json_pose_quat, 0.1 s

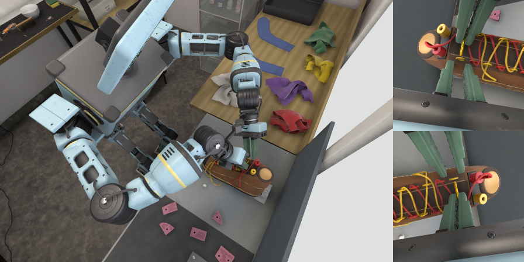R 638 -20 186, 56 24 -79, 82 1 58, 3. L 643 35 177, 48 -60 -64, -81 -1 -59, 17. Base. Camera 652 -301 876, -29 40 -87, 84 54 -4
{"right": {"position": [0.638, -0.020, 0.186], "rotation": [0.133, 0.640, 0.698, 0.292], "gripper": 0.003}, "left": {"position": [0.643, 0.035, 0.177], "rotation": [0.006, 0.570, -0.704, 0.425], "gripper": 0.017}, "base": [0.000, 0.000, 0.000]}

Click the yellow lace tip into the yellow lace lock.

{"right": {"position": [0.637, -0.017, 0.186], "gripper": 0.000}, "left": {"position": [0.642, 0.034, 0.177], "rotation": [0.007, 0.570, -0.704, 0.423]}}
